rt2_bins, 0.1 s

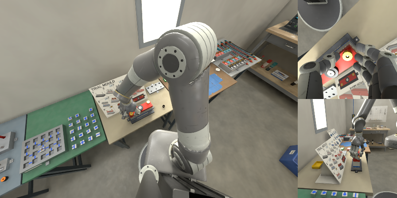R 288 357 140, 0 0 -100, 7 100 0, 38, tips 0 -32 176, 30 29 178, 0 30 178, -30 29 178. Base. Camera 7 168 859, 51 9 -85, 17 -99 0

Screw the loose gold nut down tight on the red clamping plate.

0 128 128 128 128 128 171 191 128 128 128 128 128 128 128 128 128 128 128 128 128 128 128
